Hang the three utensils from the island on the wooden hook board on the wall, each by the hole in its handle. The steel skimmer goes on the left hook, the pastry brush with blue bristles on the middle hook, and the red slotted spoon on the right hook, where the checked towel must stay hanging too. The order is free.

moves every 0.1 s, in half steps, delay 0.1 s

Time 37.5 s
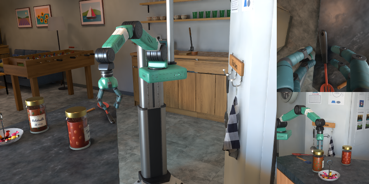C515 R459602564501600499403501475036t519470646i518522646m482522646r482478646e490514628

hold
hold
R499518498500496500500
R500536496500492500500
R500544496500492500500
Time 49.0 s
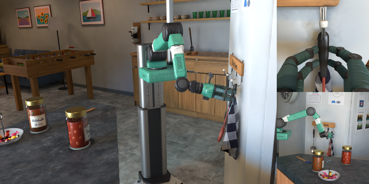C515 R612597571597516483484498401018t519485646i518519646m482517646r482486646e545521618

R511506499498500483500
R507504501
R504504500501498497500
hold
R503502501
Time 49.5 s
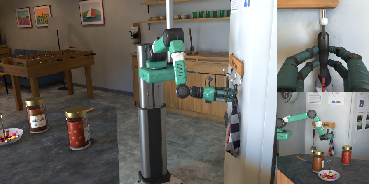C515 R614597571598507483483498401018t519485646i518519646m482517646r482485646e546526617

hold
hold
Rt500521490i499467483m499469484r499529486
Rt500511497i499478492m499479492r499519493
Rt500484506i499506504m499507504r499488505
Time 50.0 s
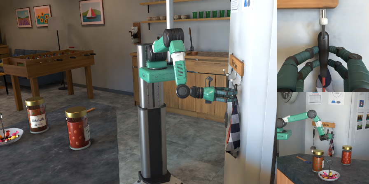C515 R614597571598507483483499401019t519484647i518519646m482517646r482485646e546526617

Rt500458505i500535505m500535505r500455504
Rt499447499i500552501m500550502r500453502
R503500501500500500500t499462496m500545498r500457497
Rt500479494i500527494m500529494r500474494
Rm500514496
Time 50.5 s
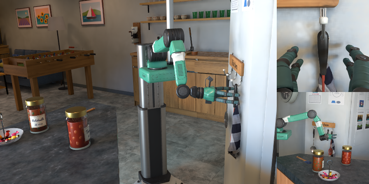C515 R614597571598507483483499401122t518431648i518569649m482567649r482433649e546526617

Rt500497499
hold
R492498502t500512501i500490500m500489500r500510500
R473498504t500515500i500488500m500488500r500512500
R451494509498500505500t500511499i500488500m500489499r500511500
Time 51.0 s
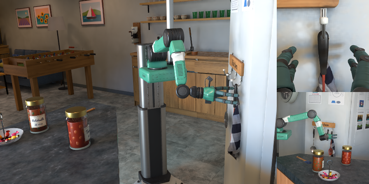C515 R612597572598508483483499401112t518437648i518565647m482565647r482435647e544525616

R432486511497500513500t500505499i500489499m500490499r500510499
R426478512495500521500t500503500i500489500m500489500r500511500
R426478512493500530500t500504500i500488500m500488500r500511500
R428478511491500536500t500505500i500487498m500488500r500512500
R428476511490500538500t500507499i500488494m500488495r500511496
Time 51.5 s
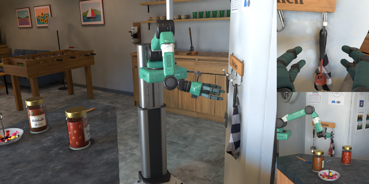C515 R595593574595524482484491402089t518445647i518550647m482550647r482449647e535514620

R426478512490498538500t500508500i500487489m500488491r500511492
R424478513488498539500t500509500i500487486m500487485r500513485
R421478512487498538500t500509496i500489490m500489488r500512487
R419478513489496537500t500509492i500490495m500490493r500511492
R417478512489496537500t500509489i500492498m500491498r500509497
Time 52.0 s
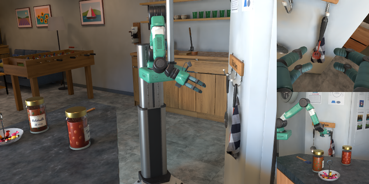C515 R572588578581554479491475404053t518460643i518528631m482529631r482470631e524492635

R411480513486496536500t500511487m500494499r500505499
R405480516485494537500t500510491r500504499
R399480517484492535500t500508496i500499500r500502500
R396482516485492532500t500506499m500499500
R394486517484492530500t500499502i500499500
